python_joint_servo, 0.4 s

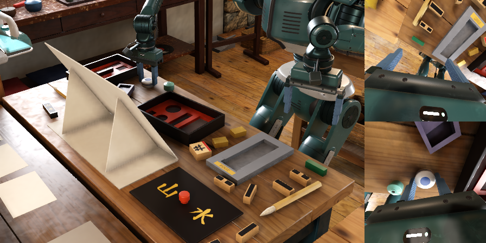R joints 105 57 -125 103 -87 67 15, 446 -307 21, 0 0 -100, 47 -88 0, 47. L joints 107 86 -94 124 -82 100 -113, 333 370 170, 0 0 -100, 47 -88 0, 110. Torso joints 395. Base. Camera 1111 1068 745, -43 -74 -51, -86 52 -2
right.servo_j([1.833, 0.992, -2.175, 1.796, -1.514, 1.170, 0.259])
right.gripper.move(0.047)
left.servo_j([1.869, 1.504, -1.634, 2.163, -1.428, 1.752, -1.981])
left.gripper.move(0.110)
torso.move(0.395)
base.move(0.000, 0.000, 0.000)

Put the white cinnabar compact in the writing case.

right.servo_j([1.908, 0.968, -2.119, 1.828, -1.453, 1.271, 0.299])
right.gripper.move(0.037)
left.servo_j([1.868, 1.504, -1.635, 2.162, -1.429, 1.751, -1.983])
